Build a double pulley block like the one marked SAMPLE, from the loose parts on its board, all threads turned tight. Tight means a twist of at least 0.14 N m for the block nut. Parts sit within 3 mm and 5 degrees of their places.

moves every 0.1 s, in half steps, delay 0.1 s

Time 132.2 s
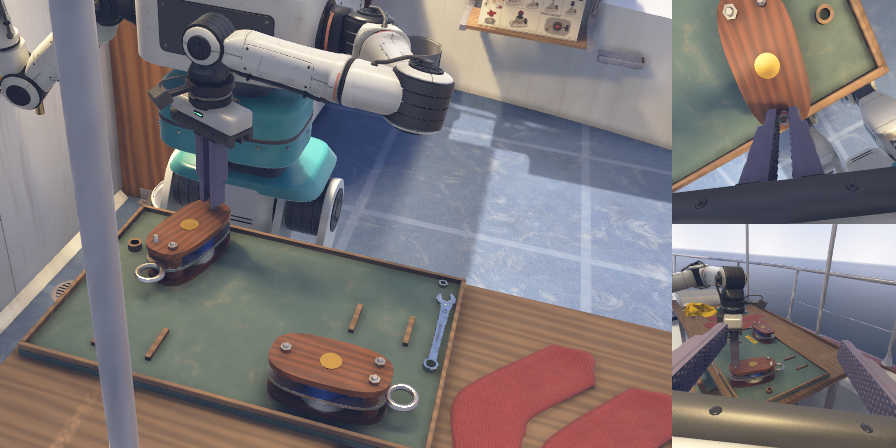C536 R387612542561507421421508440128e357681608 L464674501500600500420500560012e537613483

L500502500500438500500
L499502498500436500500
L500502500500436500500
L500504500500440500500
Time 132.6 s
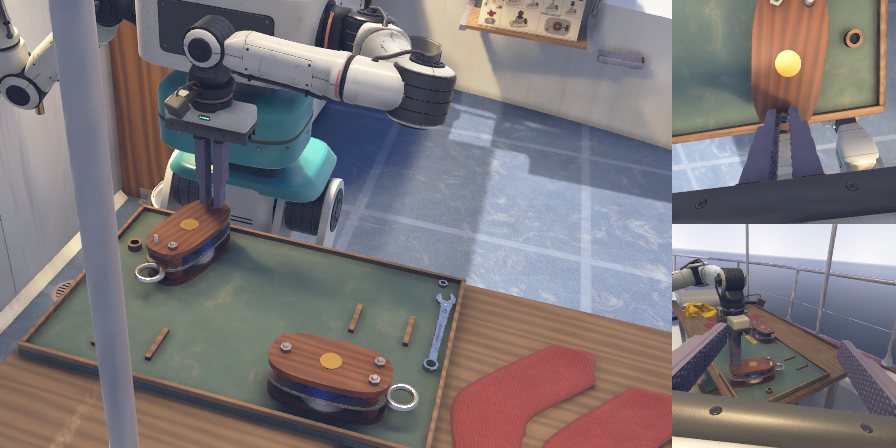C536 R387612542561507421421508440128e356681608 L464675501500600500401500517012e537611483

L500504500500462500500
L500504500
L500504500
L500504500
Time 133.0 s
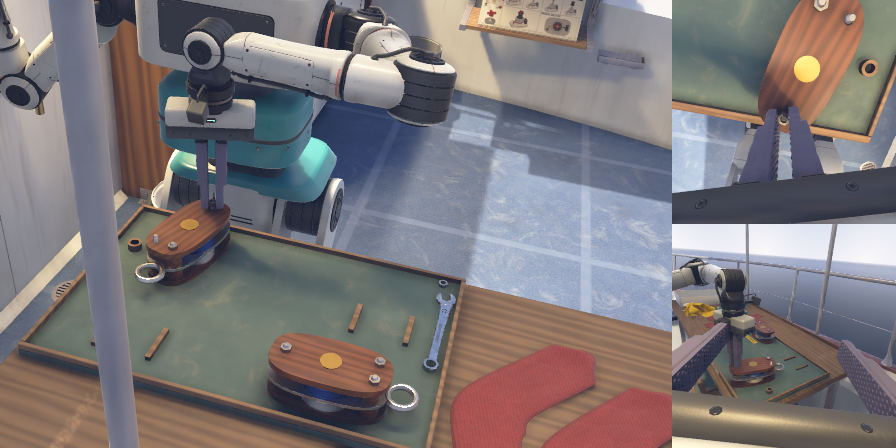C536 R387612542561507421421508440128e356681608 L464675501500600500400500494012e537611483

hold
hold
L500504500500546500500
L500504500500590500500
L500504500500606500500
